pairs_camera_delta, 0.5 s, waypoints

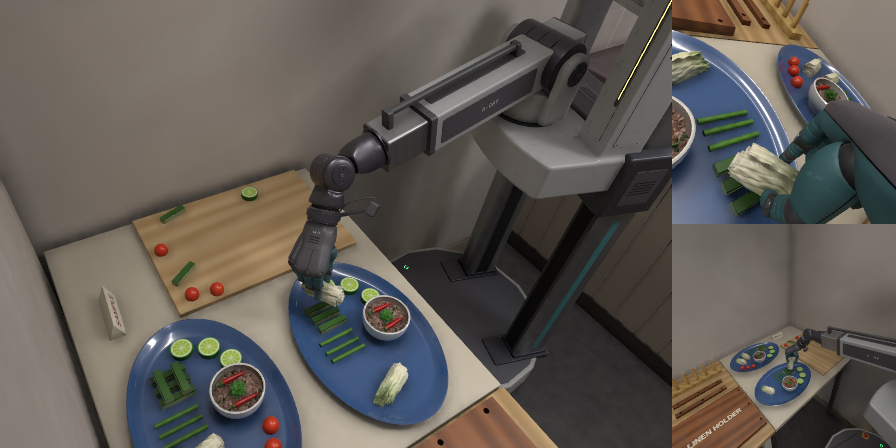R -28 125 1014, 4 72 69, -38 65 -66, 9, tips 15 26 122, 15 68 123, 7 32 72, -8 28 65, -17 31 57. Base. Camera 879, 9 -71 -70

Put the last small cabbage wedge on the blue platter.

position x=+45 y=+60 z=-53 rotation rx=+3.2 ry=-26.3 rz=-26.7 grip=-9 thumb thumb_x=+1 thumb_y=+11 thumb_z=-3 index index_x=+1 index_y=-8 index_z=-1 middle middle_x=+0 middle_y=+0 middle_z=-2 ring ring_x=-1 ring_y=+0 ring_z=-2 little little_x=+1 little_y=-1 little_z=+2 | base forward=+0 left=+0 turn_left=+0.0
